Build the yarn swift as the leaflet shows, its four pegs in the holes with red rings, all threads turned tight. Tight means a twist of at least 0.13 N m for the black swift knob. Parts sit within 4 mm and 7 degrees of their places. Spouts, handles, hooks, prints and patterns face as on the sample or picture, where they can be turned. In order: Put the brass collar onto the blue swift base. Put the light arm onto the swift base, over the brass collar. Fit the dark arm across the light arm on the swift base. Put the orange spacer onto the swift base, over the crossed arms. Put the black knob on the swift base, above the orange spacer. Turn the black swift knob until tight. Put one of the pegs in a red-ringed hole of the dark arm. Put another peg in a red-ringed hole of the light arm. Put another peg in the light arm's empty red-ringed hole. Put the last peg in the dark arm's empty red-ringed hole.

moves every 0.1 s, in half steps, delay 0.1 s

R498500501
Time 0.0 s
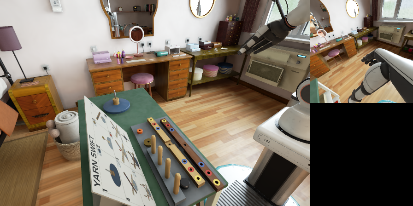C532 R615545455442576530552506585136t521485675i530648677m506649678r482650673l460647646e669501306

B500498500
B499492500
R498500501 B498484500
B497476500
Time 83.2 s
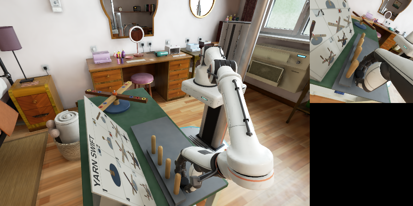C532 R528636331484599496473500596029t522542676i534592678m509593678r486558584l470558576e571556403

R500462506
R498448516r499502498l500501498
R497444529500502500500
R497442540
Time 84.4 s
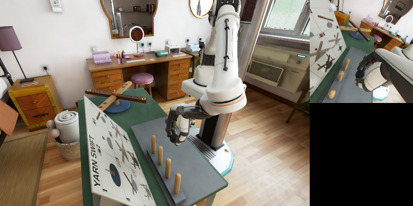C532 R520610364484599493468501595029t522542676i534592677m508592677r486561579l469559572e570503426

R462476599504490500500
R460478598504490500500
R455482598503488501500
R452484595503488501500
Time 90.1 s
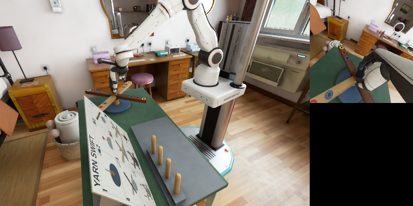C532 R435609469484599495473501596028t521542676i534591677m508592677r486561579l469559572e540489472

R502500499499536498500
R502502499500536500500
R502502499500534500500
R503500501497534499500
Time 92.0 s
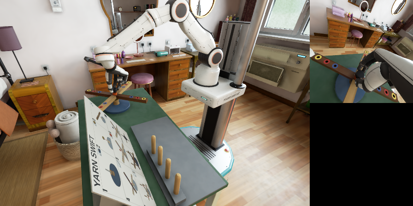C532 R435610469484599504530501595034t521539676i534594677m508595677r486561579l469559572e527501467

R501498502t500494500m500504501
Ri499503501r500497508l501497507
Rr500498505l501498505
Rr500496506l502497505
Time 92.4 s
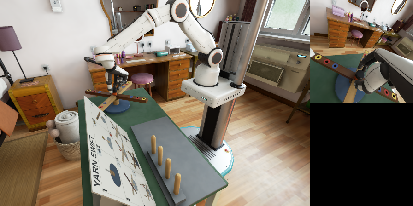C532 R435610469484599504530501595044t521534676i534599678m508599678r486558586l469556578e527501467

R501498504499500496500r500497505l501498504
R502498506498500490500
R501498508497500486500r500500503l500500502
R501496508496500484500r500501502l501501502
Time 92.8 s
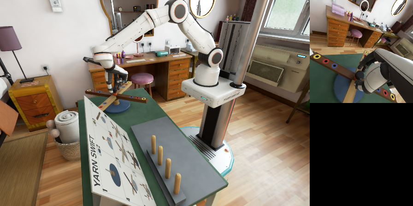C532 R436610470489599503530500595044t521533676i533599678m508599678r486555591l470554582e526502468

R500496511496500484500
R501498513497500486500r500501502l500501502
R494498513497498493500t501501500
R490498513499494498500t501503500
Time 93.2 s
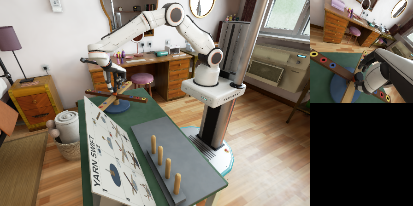C532 R436609471500600500530500595048t520530677i533599678m508599678r486556593l470555584e522505469

R485498517501492502500t502505500
R483498522501490502500t502506500
R485498527500490500500t501508499
R490500530500490500500t500509499
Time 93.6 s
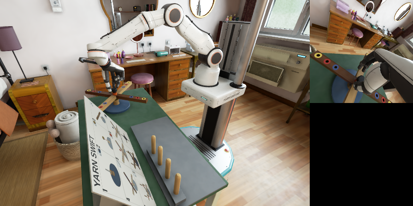C532 R432609475500600500523500597049t523528678i533599678m508599678r486557594l470555585e522506470

R499500529501488502500t499510499
R504498526501488502500t497508499
R510498526501490502500
R516498524500490500500t495503499
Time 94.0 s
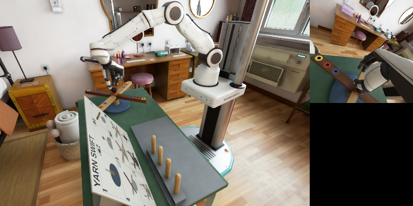C532 R431609482500600500515500599040t524538677i533599678m508599678r486557594l470555585e523503473

R520498518502488499500t495500499
R524498512503488501500t496498499
R527500504501490502500t498497500
R528500500500490500500t499496501
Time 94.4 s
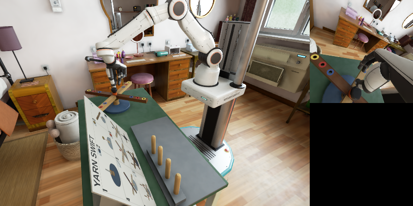C532 R435609484500600500508500600039t520539675i533599678m508599678r486557594l470555585e527499475

R525498492500490500500t499495501
R522498485500490500500t499494501
R517498478500490500500t500494501
R512498476500488500500t501493501
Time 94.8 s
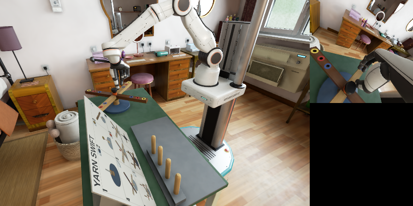C532 R440609482500600500500500600040t519538676i533599678m508599678r486557594l470555585e532494475

R504498473500488500500t502493501
R498498473500490500500t502494501
R491498473500490500500t503495501
R486498475500490500500t504496501
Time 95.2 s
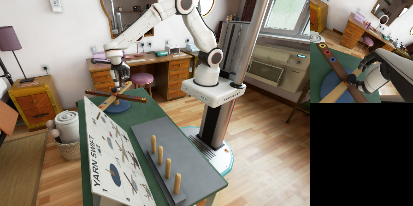C532 R440609476500600500490500600047t518531677i533599678m508599678r486557594l470555585e534493473

R483498479500490500500t505499500
R479498485500490500500
R475498491501490502500t504502500
R473498496501490502500t503503500
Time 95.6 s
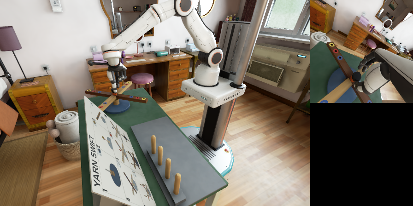C532 R436609472501600500484500599049t521529677i533599678m508599678r486557594l470555585e533495471

R473498502498490501500t503505500
R473498509498490501500t502506500
R477496513500490500500t501506499
R481498518501490502500t499507499
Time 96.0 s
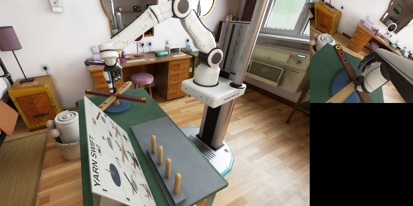C532 R430609473501600500476500597048t524530677i533599678m508599678r486557594l470555585e530497471

R486498523501490502500
R490498528500490500500t497506499
R497498529500490500500t496506499
R503498529499490503500t495504499
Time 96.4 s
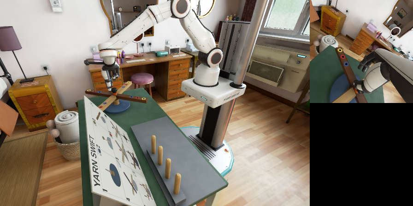C532 R426609477501600500468500595043t525535677i533599678m508599678r486557594l470555585e530497473

R510498526499490503500t494502499
R516498524500490500500t495499500
R522500517500490500500t496497500
R524500512500488500500t497496501
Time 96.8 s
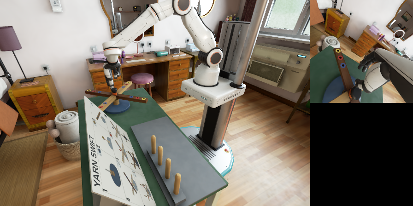C532 R428609482500600500461500592039t521539676i533599678m508599678r486557594l470555585e533494476

R528500506500488500500t498495501
R530500499502490499500t499494501
R526498490501490502500t500494501
R524498484500490500500t501494501
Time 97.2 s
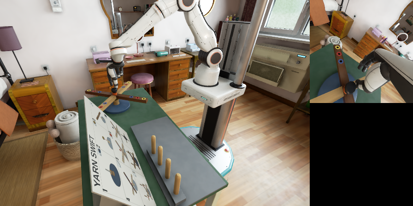C532 R433609483500600500454500589040t519537676i533599678m508599678r486557594l470555585e538489478

R520498479500490500500t502493501
R514498475500490500500
R506498472500490500500t503495500
R501498471500490500500t504497500
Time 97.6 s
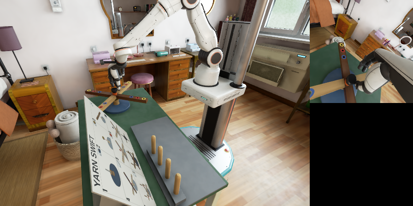C532 R437609479500600500447500585046t518532677i533599678m508599678r486557594l470555585e542487478

R496498474500490500500
R492498475500490500500t504501500
R488498481500492500500t504502500
R490498487500494500500t503503500
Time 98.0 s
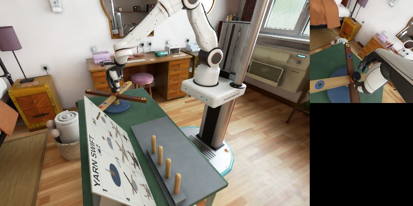C532 R435609473500600500440500580049t521529677i533599678m508599678r486557594l470555585e542487476

R498500490t503504500
R504502490t502505500
R508502493498500501500t501505500
R507500495t500503500
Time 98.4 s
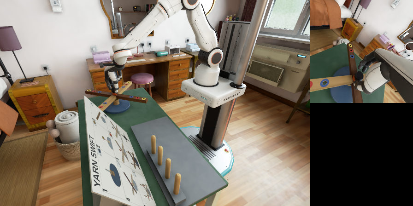C532 R435610470500600500439500579045t523533677i533599678m508599678r486557594l470555585e541488475

R506498498t498500500
R504498499
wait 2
Rt500503500i500496500m500497500
Rt500505500i500494500m500495500
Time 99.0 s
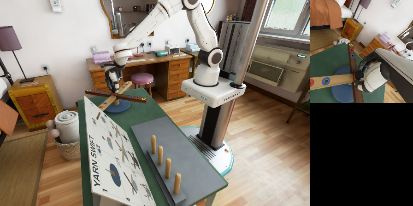C532 R435610469500600500439500579044t522534677i533599678m508599678r486557594l470555585e541488475

Rt500505500i500494500m501495500
Rt499505500i500494500m501495500
Rt499500500i500494500m500495500
Ri500499500m500495500
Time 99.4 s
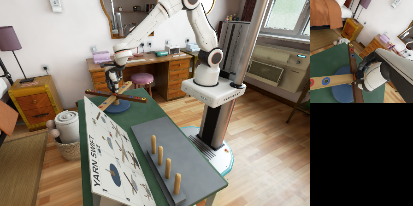C532 R435610469500600500439500579033t522538677i534592679m509593678r486557594l470555585e541488475

Rt500503499i500497499m500499500
Rt501513497i499493498m500497498r500501498l501500498
Rt502522495i499489497m499493497r500500496l501501496
Rt502520495r500500496
Rr500500496l501501496
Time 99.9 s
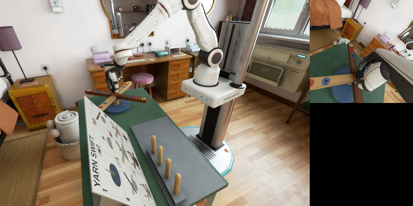C532 R435610470500600500439500579030t521540677i534591678m509590678r486557592l470556583e541488475

Rm500493497r499500496l501501497
Rr499500496l500501497
Ri498489497r500501496l500501497
hold
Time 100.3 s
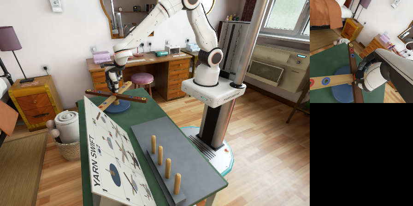C532 R435610469500600500439500579029t521540677i534591678m509590678r486557586l470557578e541488475

Rr500501496l500501497
R503500501500502500500
R503500501500508500500r499501497l500501497
R503500501500514500500
